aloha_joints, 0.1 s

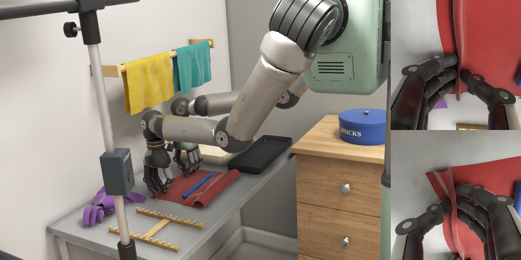R joints 35 -9 -12 53 -16 -88 -149, 628 -64 778, -1 1 -100, -100 0 1, 7, tips 0 -15 144, 23 10 146, 0 9 146, -23 8 147. L joints 31 -6 -11 59 -9 -90 23, 627 98 778, 2 0 -100, -100 -1 -2, 4, tips 0 15 144, 23 -7 147, 0 -7 147, -23 -7 147. Torso joints 802. Base. Camera -245 1092 1393, 55 -78 -31, -83 -55 -9
[0.542, -0.113, -0.201, 1.034, -0.153, -1.566, 0.398, 0.03, 0.000, 0.015, 0.144, 0.023, -0.007, 0.147, 0.000, -0.007, 0.147, -0.023, -0.007, 0.147, 0.602, -0.151, -0.202, 0.926, -0.285, -1.544, -2.606, 0.05, 0.000, -0.015, 0.144, 0.023, 0.010, 0.146, 0.000, 0.009, 0.146, -0.023, 0.008, 0.147, 0.802, 0.000, 0.000, 0.000]

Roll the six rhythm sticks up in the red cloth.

[0.538, -0.111, -0.203, 1.030, -0.152, -1.559, 0.399, 0.00, 0.000, 0.011, 0.145, 0.023, -0.002, 0.147, 0.000, -0.002, 0.147, -0.023, -0.002, 0.147, 0.601, -0.150, -0.200, 0.920, -0.286, -1.540, -2.607, 0.00, 0.000, -0.011, 0.144, 0.023, 0.006, 0.146, 0.000, 0.004, 0.146, -0.023, 0.003, 0.147, 0.802, 0.000, 0.000, 0.000]
